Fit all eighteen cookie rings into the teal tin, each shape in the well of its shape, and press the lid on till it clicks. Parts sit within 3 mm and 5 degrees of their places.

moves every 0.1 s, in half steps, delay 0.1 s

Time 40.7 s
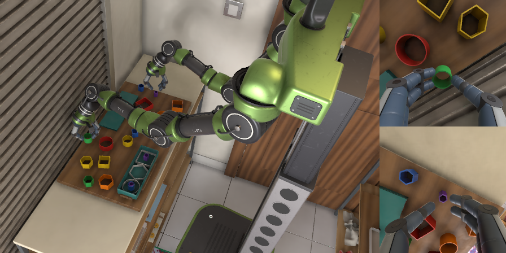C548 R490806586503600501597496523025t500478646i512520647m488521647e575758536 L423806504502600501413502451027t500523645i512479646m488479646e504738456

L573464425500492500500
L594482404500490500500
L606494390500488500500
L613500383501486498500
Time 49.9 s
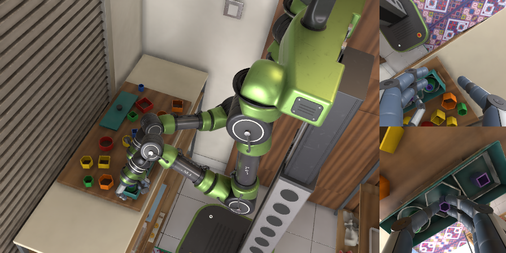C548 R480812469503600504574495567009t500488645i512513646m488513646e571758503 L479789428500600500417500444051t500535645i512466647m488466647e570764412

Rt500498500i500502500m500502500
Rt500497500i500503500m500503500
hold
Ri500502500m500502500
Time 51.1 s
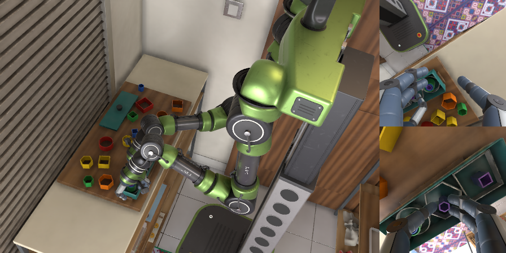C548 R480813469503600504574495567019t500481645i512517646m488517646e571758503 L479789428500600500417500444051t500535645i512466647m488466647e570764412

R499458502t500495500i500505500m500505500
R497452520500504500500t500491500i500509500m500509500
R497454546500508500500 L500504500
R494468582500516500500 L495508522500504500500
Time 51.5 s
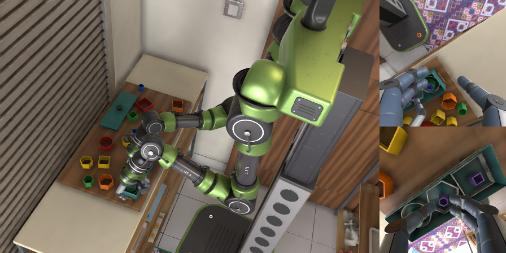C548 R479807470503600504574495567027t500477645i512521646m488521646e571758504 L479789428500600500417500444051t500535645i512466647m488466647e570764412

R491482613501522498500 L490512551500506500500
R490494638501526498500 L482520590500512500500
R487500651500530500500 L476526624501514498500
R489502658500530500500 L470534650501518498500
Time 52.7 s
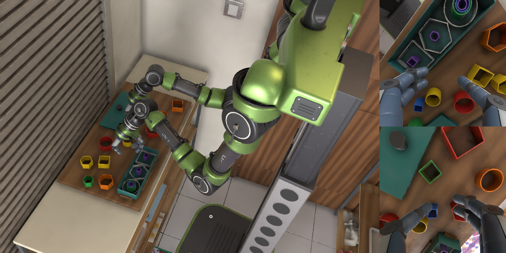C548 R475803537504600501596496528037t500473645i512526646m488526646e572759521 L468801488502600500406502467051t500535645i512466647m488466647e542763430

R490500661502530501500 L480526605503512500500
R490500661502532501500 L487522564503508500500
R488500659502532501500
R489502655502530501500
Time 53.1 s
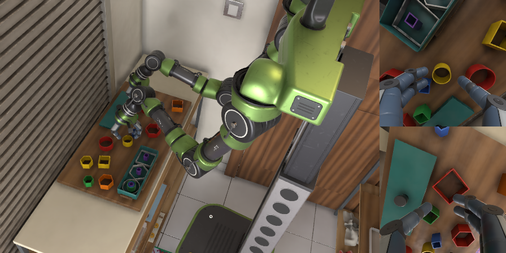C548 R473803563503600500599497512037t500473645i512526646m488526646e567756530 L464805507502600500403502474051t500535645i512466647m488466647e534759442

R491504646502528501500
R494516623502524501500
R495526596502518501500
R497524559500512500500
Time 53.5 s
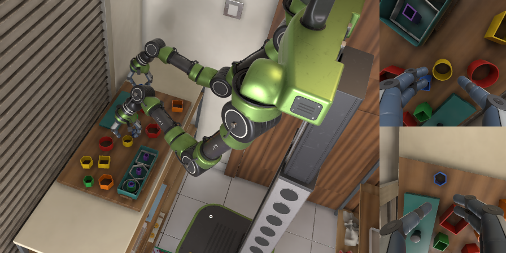C548 R472804587503600499600497496037t500473645i512526646m488526646e561751540 L464805509502600501403502475051t500535645i512466647m488466647e534758443

L501502496
hold
hold
hold
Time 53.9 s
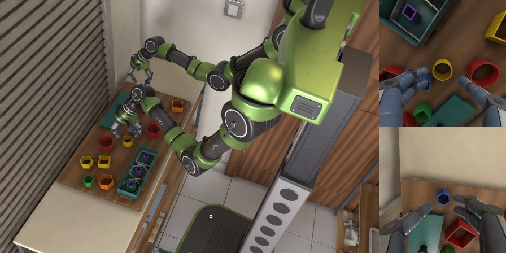C548 R471807595503600499600497491037t500473645i512526646m488526646e559748544 L464806509502600501403502475051t500535645i512466647m488466647e534758443

hold
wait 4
R502498497 L501510496
L501522496
L501532496
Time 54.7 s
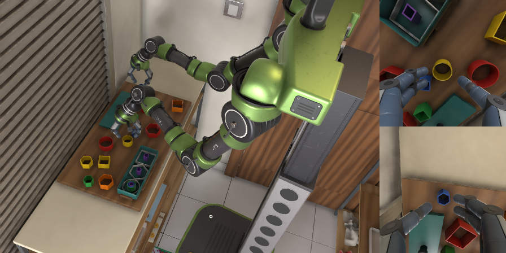C548 R471807595503600499600497491037t500473645i512526646m488526646e559748544 L464806509502600501403502475051t500535645i512466647m488466647e534758443

L500538497t500496500i500505500m500505500
L500534497t500495500
L500530497i500505500m500505500
R501500496 Lt500495500i500505500m500506500
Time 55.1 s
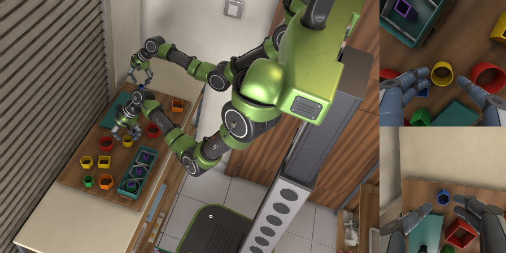C548 R471807595503600499600497491037t500473645i512526646m488526646e559748544 L464811509502600501403502475046t500532645i512469647m488469647e534758443

L502510497t500495500i500506500m500506500
L502504497t500495500i500506500m500506500
Lt500499500i500501500m500501500
Lt500496499i500503499m500503499
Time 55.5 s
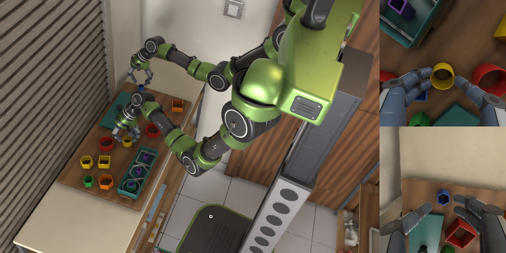C548 R471807595503600499600497491037t500473645i512526646m488526646e559748544 L464813509502600501403502475037t500528646i512474647m488474647e534758443

Lt500492498i500505498m500505498
Lt500491497i500506498m500507498
hold
L500496497t500491498i500507499
L500484497m500507498
L500468497i500507498
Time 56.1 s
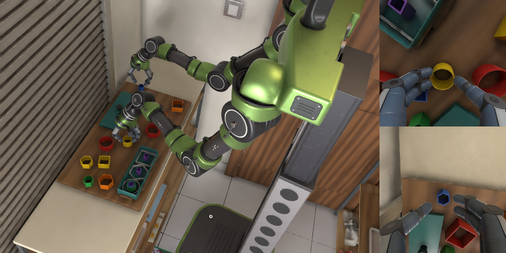C548 R471807595503600499600497491037t500473645i512526646m488526646e559748544 L464813509502600501403502475036t500527645i512474647m488475647e534759443

L500450497
L504442485500498500500
L507440465500494500500
L512450433500490500500
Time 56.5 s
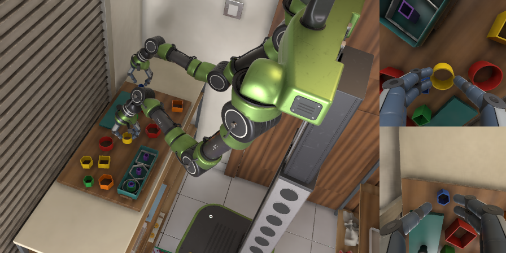C548 R471807595503600499600497491037t500473645i512526646m488526646e559748544 L464807509502600501403502475035t500527645i512475646m488475646e534758443

L517464401500484500500
L523480375498480499500
L527490358498476499500
L528498349498474499500
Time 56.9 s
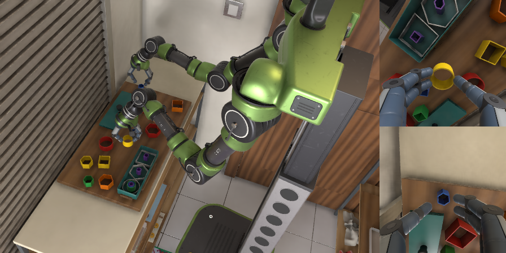C548 R471807595503600499600497491037t500473645i512526646m488526646e559748544 L466800496501600501405502468035t500527645i512475646m488475646e538761435

L528500346498474499500
L527502348498474499500
L526504352498474499500
L525514366498476499500
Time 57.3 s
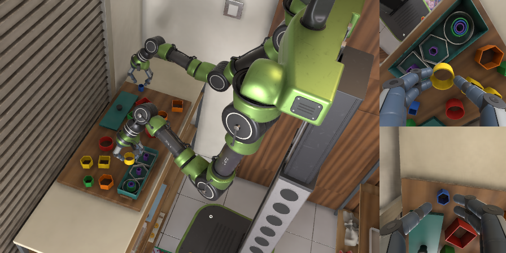C548 R471807595503600499600497491037t500473645i512526646m488526646e559748544 L470799472502600501411502455035t500527645i512475646m488475646e548765423

L520526391499480502500
L514528422499486502500
L508522455
hold
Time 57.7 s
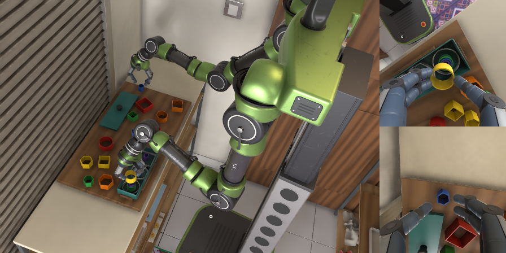C548 R471807595503600499600497491037t500473645i512526646m488526646e559748544 L474802454502600502417502445035t500527645i512475646m488475646e558765415

hold
hold
L501502496
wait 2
R502510497502500501500 L501506496
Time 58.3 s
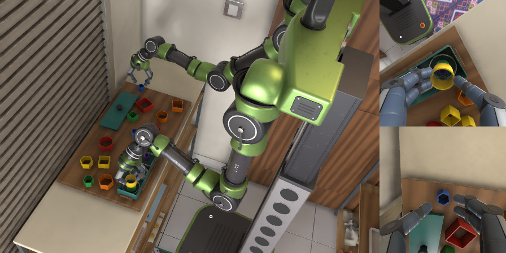C548 R471807595503600499600497491037t500473645i512526646m488526646e559748544 L474803452501600501417502444035t500527645i512475646m488475646e559765414

R505520497 L501512496
R505530497 L501522496
R505534497503500500500t500503500i500496500m500496500 L501530496503502500500
R502532497t500504500 L500536497
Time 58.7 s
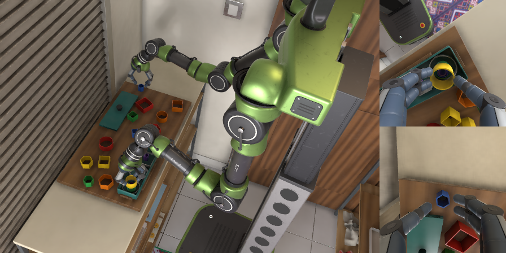C548 R472810595503600500600497491036t500473645i512526646m488526646e559748544 L474805451501600501417502444035t500527645i512475646m488475646e560765414

R502528497t500504500i500496500m500496500 L500538497
Rt500504500i500496500m500496500 L500534497500500500500
Rt500504500i500496500m500496500 L501528496t500493498i500505499m500505499
Rt500504500i500496500m500496500 Lt500498500i500502500m500502500
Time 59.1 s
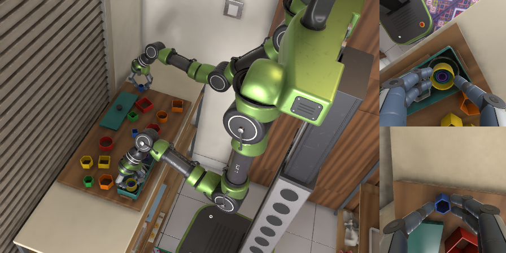C548 R472814595503600501600497491026t500478645i512521646m488521646e559748544 L474810452502600502417502444035t500527645i512475646m488475646e560765413

Rt500504500i500496500m500496500 Lt500501500i500499500m500499500
Rt500499500i500495500m500501500 Lt500502500i500498500m500498500
Rt500502499i500498499m500498499 Lt500502500i500497500m500497500
Rt500506498i500497499m500496499
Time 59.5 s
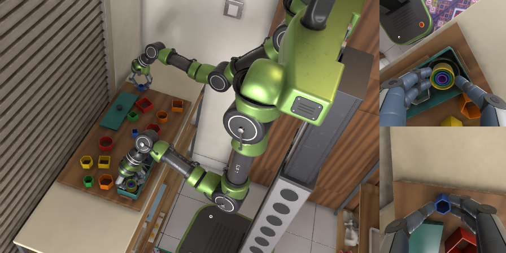C548 R472814595503600501600497491023t500478646i512518647m488520647e559748544 L474811451502600502417502444039t500529645i512473647m488473647e561765413

Rt500507498 Lm500498500
Rt500505499m500497499 Li500499500
Rt500505499m500496499 Lt500501500
Ri500496499 Li500499500
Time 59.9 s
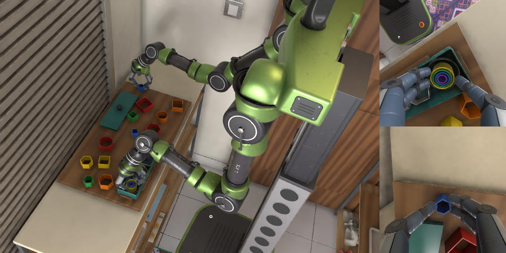C548 R472814595503600501600497491021t500480645i512519647m488519646e559748544 L474811451502600502417502444042t500530645i512471647m488471647e561765413

Rt500506498i500495498m500495498
Rm500495499
hold
Rt500507498m500495499 L500500497
Rm500494498 L500492497
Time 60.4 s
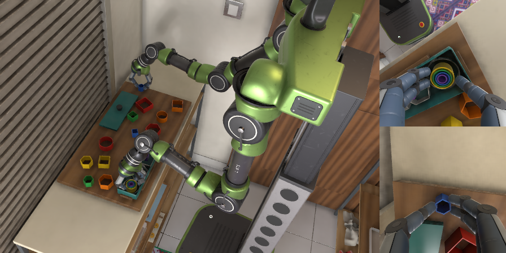C548 R472814595503600501600497491021t500480645i512518646m488519646e559748544 L474811451502600502417502444043t500531645i512470647m488471647e561765413

R501494496 L500484497
R501484496i500494498 L500474497
R501468496 L495472503506496502500t500501500i500499500m500499500
R501452496 L488474516513486506500
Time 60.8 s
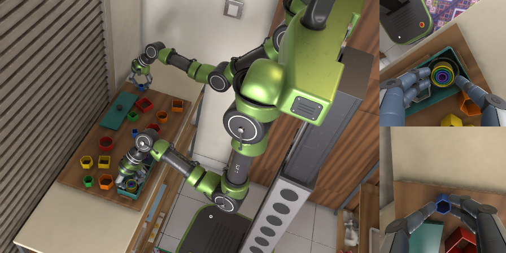C548 R472813595503600501600497491021t500481645i512518646m488519646e559748544 L474809451502600502417502444043t500531645i512470647m488471647e560765413

R502442484500498500500 L474478533528474510500
R504438463500494500500m500494498 L459476549542460515500
R506448431500488500500t500508497 L444472560553448517500
R508462397500480500500 L436466564560440517500
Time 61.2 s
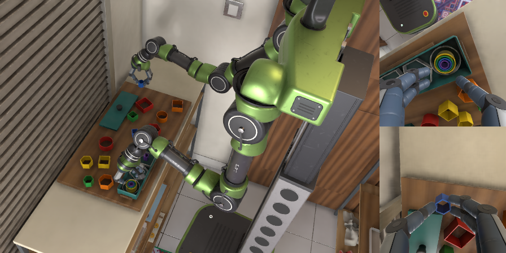C548 R472805593503600501600497492021t500481645i512518646m488519646e560749542 L471805456496599513424506436045t500532645i512470647m488470647e559765414

R511478368500474500500m500493498 L432462563564436516500
R513490349500472500500 L428456558566434514500
R513496339500470497500 L424454550565432511500
R514500335500470497500 L422452543565430508500
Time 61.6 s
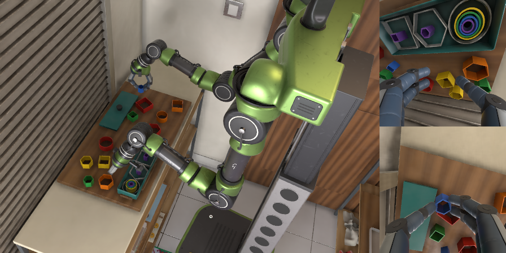C548 R473800575502600501600498504020t500481645i512518646m488519646e565754534 L460799468479589541448525419045t500532645i512470647m488470647e555765417

R514502335498470499500 L421450534565428506500
R514502335498470499500 L422452524564428503500
R514502335500470500500 L424452516563428501500
R514500335500468500500 L425456504562428499500
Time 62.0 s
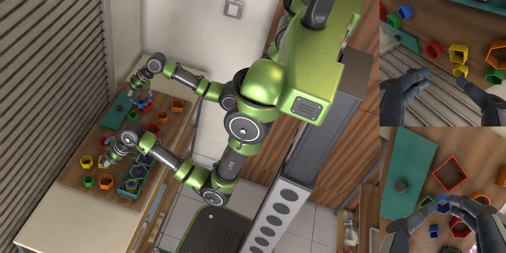C548 R475800550502600502598497520020t500481645i512518646m488519646e571758525 L447790475456570557479553418045t500532645i512470647m488470647e550765419

R514502335500468500500 L427460495562426496500
R514502335498470499500 L429466487560426492500
R514502335498470499500 L431472481560426489500
R513502336498470499500 L434476473560426486500
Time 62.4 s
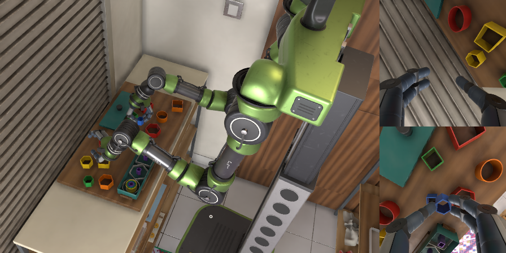C548 R477800524502600503593497537020t500481645i512518646m488519646e575760518 L435783476434551555510578439045t500532645i512470647m488470647e545764420

R514502335498468499500 L439486467558426482500
R514502335500470500500 L444492461556424481500
R514502338500470500500 L451500459554424477500
R513502342500470500500 L458508456554424474500
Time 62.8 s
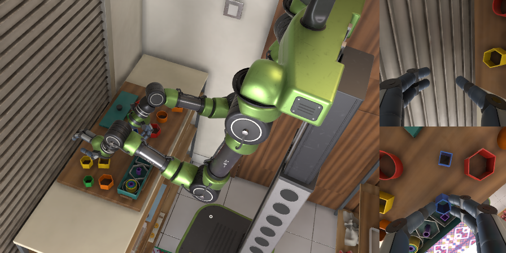C548 R478800498502600503585496552020t500481645i512518646m488519646e575760511 L424780471419543540535590476045t500532645i512470647m488470647e540764422

R511510361498474499500 L463516453554426471500
R508522384497478500500 L471526454551426469500
R506528418498486499500 L476532456550426466500
R505522453 L484538456547426463500
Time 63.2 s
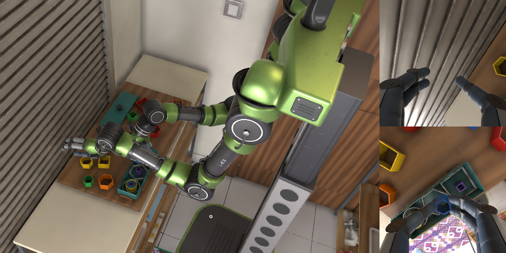C548 R480801475502600504577496564020t500481645i512518646m488519646e573759505 L418781464413547517550584520045t500532645i512470647m488470647e536763422

L492542458547426461500
R502506491 L500546462545426459500
R501504496499500502500 L509548466543428455500
L515550471543428452500
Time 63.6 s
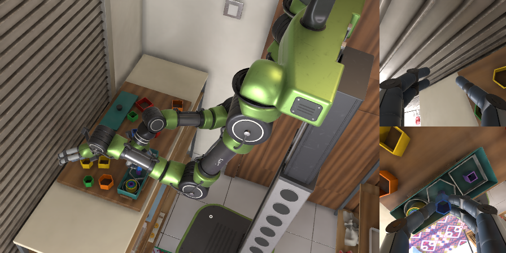C548 R480804470502600503575496566020t500481645i512518646m488519646e572759504 L416788457422563497549563560045t500532645i512470647m488470647e531761423

L523552477541430451500
L528550481540430450500
L533550488538430446500
L538546494536430445500
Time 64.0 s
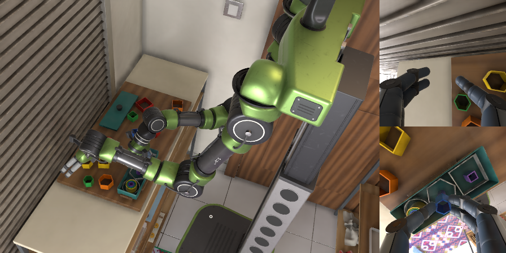C548 R481804469501600503575497566020t500481645i512518646m488519646e573759504 L419796453445582487533535588045t500532645i512470647m488470647e526760423

L541542500535432443500
L545536505532436444500
L542530508528444448500
L538524507523456455500
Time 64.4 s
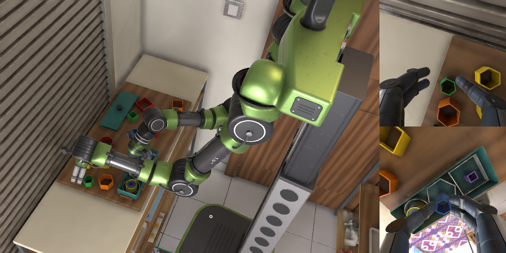C548 R480804469501600503575497566020t500481645i512518646m488519646e573759504 L426803453477597490504511599045t500532645i512470647m488470647e521758422

L527518504516468467500
hold
hold
hold
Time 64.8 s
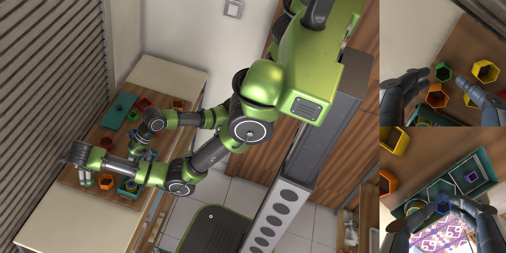C548 R480804469501600503575497566020t500481645i512518646m488519646e573759504 L431806455500600498484502599045t500532645i512470647m488470647e518757422

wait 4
R500504497t500507498
hold
hold
R500502497
hold
hold
R497506498500498497500 L501512498
R497512498501498496500 L501522498
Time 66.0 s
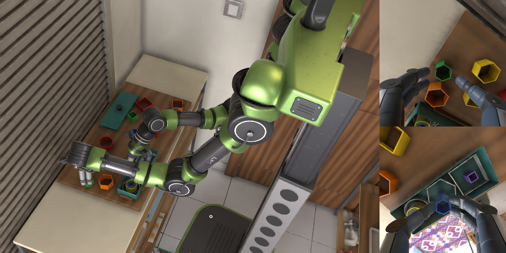C548 R480804469501600503575497566020t500481645i512518646m488519646e573759504 L432807455500600498483502599045t500532645i512470647m488470647e518757422

R497524498501498496500 L501532498
R497532498 L500536497t500496500i500504500m500505500
R500538497 L500534497t500495500i500505500
R500540497 L500530497i500505500m500505500
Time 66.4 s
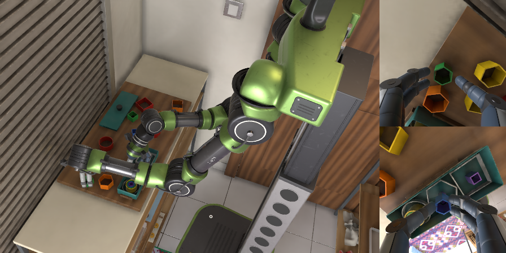C548 R480807470504600503574495567020t500481645i512518646m488519646e571758504 L432811455501600498483502599041t500530645i512471647m488472647e519757422

R500536497 L501520498t500495500i500505500m500505500
R500530497t500505499i500495499m500494498 Lt500496500i500505500m500505500
R500520497t500502500i500498500m500498500 Lt500496500i500505500m500506500
Rt500499500i500501500m500501500 Lt500499499i500501499m500502499
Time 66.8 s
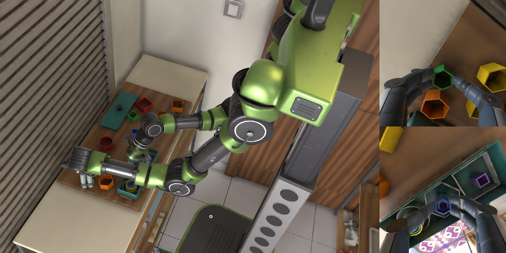C548 R480812469504600503574495567021t500480645i512518646m488519646e571758504 L432814455500600498483502599032t500525645i512476647m488476647e519757422

Rt500498500i500502500m500502500 Lt500495499i500503499m500504499
Rt500498500i500503500m500503500 Lt500492498i500505498m500506498
Lt500491497i500506498m500507498
Li500507499
Rt500499500i500501500m500501500 Lt500492498
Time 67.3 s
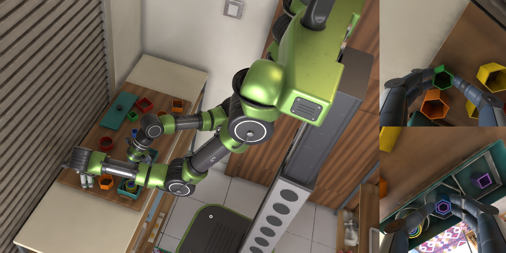C548 R480813470504600503574495567026t500478645i512521647m488522647e572758504 L432814455500600498483502599030t500524645i512477646m488477647e519757422

Rt500498500i500501500 Li500507498
Ri500501500
Ri500501500
hold
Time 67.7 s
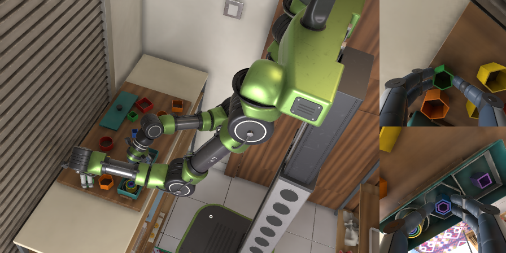C548 R480813469503600503574495567029t500476645i512522647m488523647e572758504 L432814455500600498483502599030t500525645i512477646m488477647e519757422

hold
R500492497 L500492497
R500482497 L500478497
R500468497 L500460497
R502460501t500496500i500504500m500504500 L504446498
R507454521500496500500t500487500i500513500m500513500 L522440505
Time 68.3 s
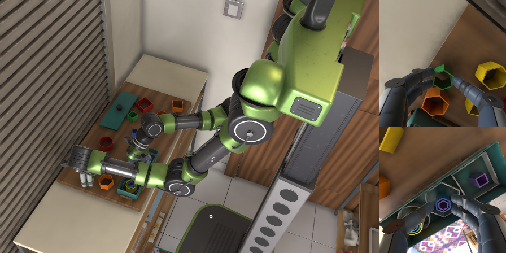C548 R480811470503600503574495567030t500476645i512523647m488523647e572758504 L432811455500600498483502599030t500525645i512477646m488477647e519757422

R513454548500490500500t500485500i500515500m500515500 L548442513
R524466588500482500500 L585456525
R531482622500474500500t500495500 L616472534500498500500
R538494648498468499500i500502500 L642488539
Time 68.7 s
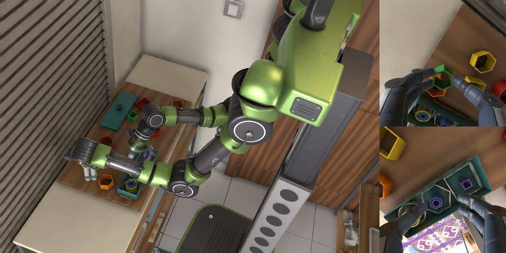C548 R481803476503600503571496570057t500462646i512536647m488536647e573759506 L438802457500600498483502599030t500525645i512477646m488477647e524759422

R541500660498466499500 L654496544
R543500667500466500500 L657502543501498498500
R543502667500464500500 L648506542
R543502667500464500500 L628518535501498498500
